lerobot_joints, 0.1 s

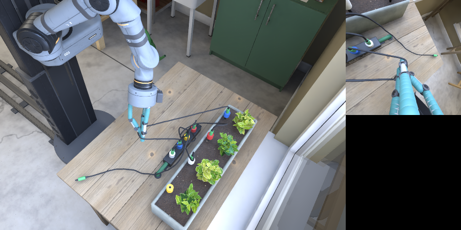R joints 40 -69 47 116 -72 39 62, 542 -62 113, 23 -43 -88, 20 -86 47, 25. Torso joints 838. Base. Camera 905 -417 973, -30 49 -82, 80 59 5
{"j1.pos": 39.9, "j2.pos": -69.0, "j3.pos": 47.1, "j4.pos": 116.1, "j5.pos": -71.7, "j6.pos": 38.5, "j7.pos": 61.7, "grip.pos": 19, "t1.pos": 837.6, "forward.pos": 0.0, "left.pos": 0.0, "turn_left.pos": 0.0}

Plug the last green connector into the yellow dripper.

{"j1.pos": 40.0, "j2.pos": -69.0, "j3.pos": 47.4, "j4.pos": 116.2, "j5.pos": -71.7, "j6.pos": 39.0, "j7.pos": 62.1, "grip.pos": 18, "t1.pos": 837.6, "forward.pos": 0.0, "left.pos": 0.0, "turn_left.pos": 0.0}
